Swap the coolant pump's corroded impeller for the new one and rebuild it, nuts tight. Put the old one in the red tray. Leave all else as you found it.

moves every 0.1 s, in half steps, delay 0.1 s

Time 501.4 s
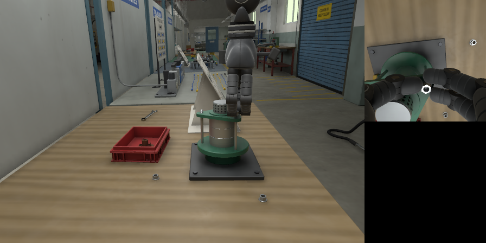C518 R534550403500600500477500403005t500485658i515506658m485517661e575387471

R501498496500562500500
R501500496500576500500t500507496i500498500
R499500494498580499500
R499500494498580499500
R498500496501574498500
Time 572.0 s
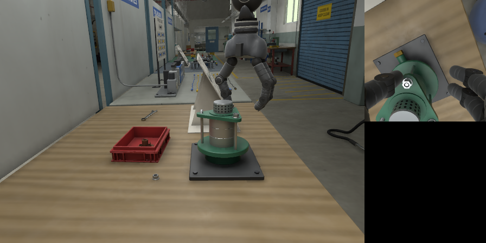C518 R538547425500600500584500445070t500454677i515547678m485547678e589378478

hold
R504496498
hold
R501484498t500507491i500491487m500492488
R500460500t500511486i500488482m500488483
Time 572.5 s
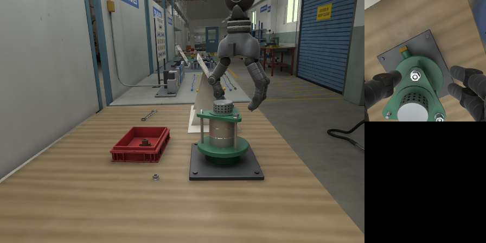C518 R537547425500600500584500445073t500451677i515547678m485547678e589378477

R488444492500486500500t500512484i500489485m500489485
R466446480500462500500t500509489i500490493m500490492
R442464464500440500500i500490499m500490498
R427484459502428501500t500503499i500495500
R423496457502424501500t500503500i500495500m500495500
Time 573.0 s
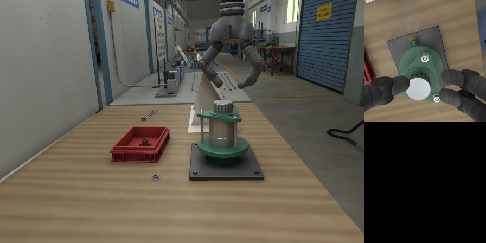C518 R530536421500600500594500467038t500468659i515528660m485529660e590372473

R423498457502422501500t500506501i500495500m500495500
R426496456499422502500t500506500
R428496457499424502500
R427498459501424503500t500504500
R427500459501422503500t500500499i500498499m500498499
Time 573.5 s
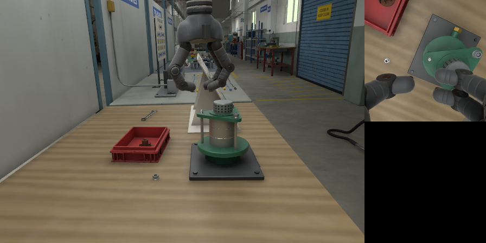C518 R507536409501600500591499542025t500474659i515522660m485522660e573374456

R427512459501422503500t500501500i500500499m500500499
R427530459499424502500t500501500
R433552463499430502500i500501500m500501500
R443572467499440502500
R453586474501450503500
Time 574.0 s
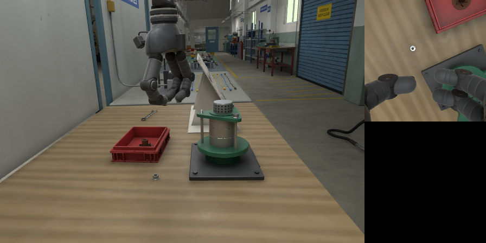C518 R490543399501600500549499587023t500476659i515521660m485521659e561380442

R461592479499458504500
R469594485499468504500
R482596488498476503500
R490588493501486503500
R497574498501494503500
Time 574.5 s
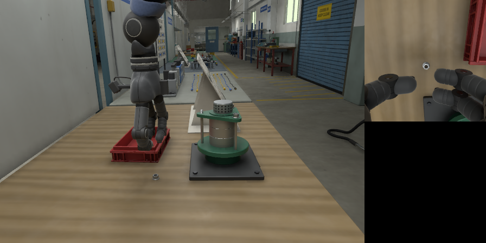C518 R479570394501600500514500599023t500476659i515521660m485521660e544402433

R500556500
R503544502e483554508
R504526501e487544508
R504510501
hold
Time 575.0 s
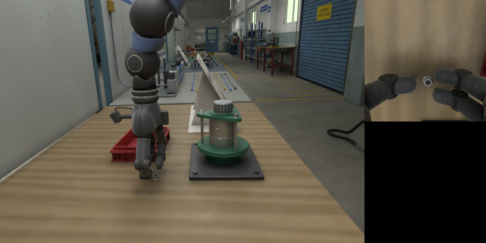C518 R478583393500600500513500599023t500476659i515521660m485521660e541411434

hold
R502496501
hold
hold
R502496504
hold
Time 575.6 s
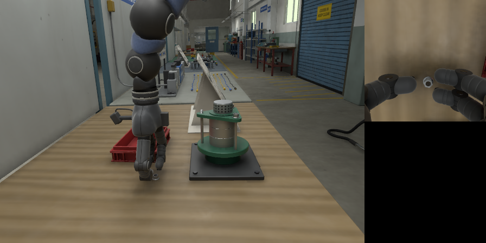C518 R478583393500600500513500599023t500476659i515521660m485521660e541411434

hold
hold
R503498502500506500500
R504502505500516500500
R506506506500524500500
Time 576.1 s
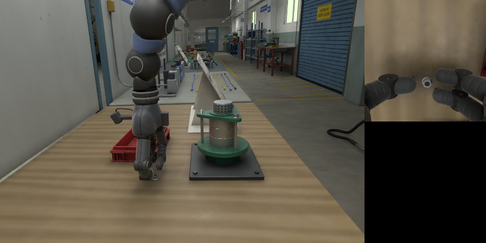C518 R478583394500600500516500599023t500476659i515521660m485521660e541411434

R506506506499528502500
R502506504499528502500
R502506501
R502508501500506500500
R502508501
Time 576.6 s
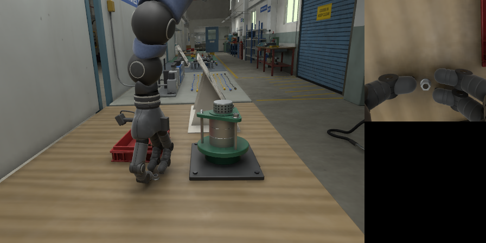C518 R479586395500600500535500594023t500476659i515521660m485521660e541414436

R503508502
R503508502
R502506501
R503496502
Ri500500501m500500501
